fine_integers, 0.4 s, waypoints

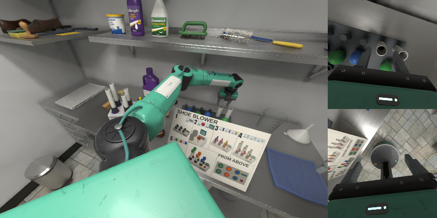R 499 -39 358, 0 0 -100, 0 -100 0, 110. L 772 505 131, 14 16 -98, 74 -67 0, 55. Base. Head 65 40. Camera 93 79 656, 32 69 -65, 91 -42 0
49949,-3860,35781,31396,3,-32,11000,77198,50480,13121,-27825,-12280,-3008,5474,0,0,0,11325,7026

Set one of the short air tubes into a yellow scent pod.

49954,-3846,35780,31405,-2,-16,11000,77201,50483,8982,-27821,-12277,-3005,5475,2,1,4,11323,7026
